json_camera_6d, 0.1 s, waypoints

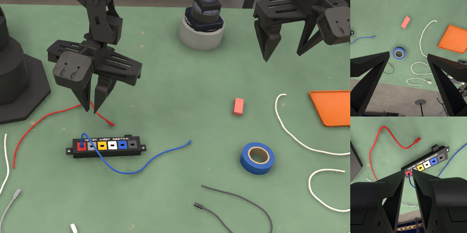R -145 -16 878, -16 80 57, 95 28 -12, 12. L 188 -109 870, -12 69 71, 92 -19 34, 66. Camera 1528, 15 -67 -73
{"right": {"position": [-0.145, -0.016, 0.878], "rotation": [0.259, -0.526, 0.810, 0.952, 0.282, -0.121], "gripper": 0.012}, "left": {"position": [0.188, -0.109, 0.870], "rotation": [-0.368, -0.695, 0.617, 0.923, -0.191, 0.335], "gripper": 0.066}}

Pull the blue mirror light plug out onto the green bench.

{"right": {"position": [-0.151, -0.017, 0.877], "rotation": [0.104, -0.446, 0.889, 0.982, 0.189, -0.020], "gripper": 0.012}, "left": {"position": [0.188, -0.110, 0.869], "rotation": [-0.369, -0.695, 0.617, 0.922, -0.192, 0.335], "gripper": 0.066}}
